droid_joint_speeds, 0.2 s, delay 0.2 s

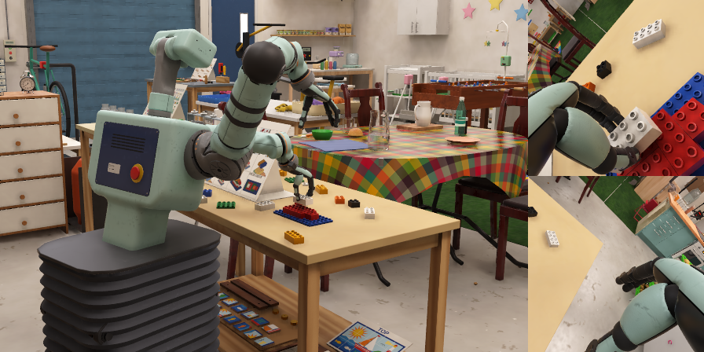R joints 50 147 -5 131 141 -79 87, 372 -312 341, 0 0 -100, 91 -42 0, 81, tips 13 -10 103, 18 89 104, 3 90 105. L joints 96 20 -74 77 74 -85 94, 591 -100 64, 0 0 -100, -97 24 0, 26, tips 13 -19 104, 17 -57 106, 4 -58 105. Torso joints 158. Base. Camera -1006 -1324 563, 74 64 -21, 66 -75 0

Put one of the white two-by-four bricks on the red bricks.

[0.01, 0.00, 0.00, 0.00, 0.00, 0.00, 0.00, 0.00, 0.000, 0.000, 0.000, 0.000, 0.000, 0.000, 0.000, 0.000, 0.000, -0.03, -0.02, -0.01, -0.02, -0.05, 0.03, 0.00, 0.86, 0.000, 0.000, 0.000, 0.000, 0.000, 0.000, 0.000, 0.000, 0.000, 0.000, 0.000, 0.000, 0.00]
